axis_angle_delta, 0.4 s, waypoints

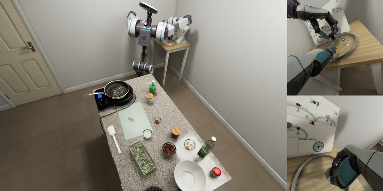R 680 -198 943, 1 1 -100, -9 -100 -1, 31, tips 21 31 153, 34 82 154, 9 84 154. L 529 -58 860, 3 -2 -100, -93 37 -4, 35, tips 72 -128 91, 38 -178 119, 7 -190 126. Base. Camera -1805 -561 2128, 65 21 -73, 32 -95 1

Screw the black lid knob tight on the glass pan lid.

right position: -0.1 0.1 -0.1; rotation: -0.10 0.10 -0.99 7.6; gripper: 1.6; thumb: 0.5 3.1 -1.0; index: -0.2 -1.5 -0.5; middle: 0.0 -1.4 -0.6
left position: -0.2 0.0 -0.4; rotation: 0.50 0.84 -0.22 1.9; gripper: 3.3; index: 0.0 0.6 0.6; middle: 0.0 0.0 0.0
base: 0.0 0.0 0.0
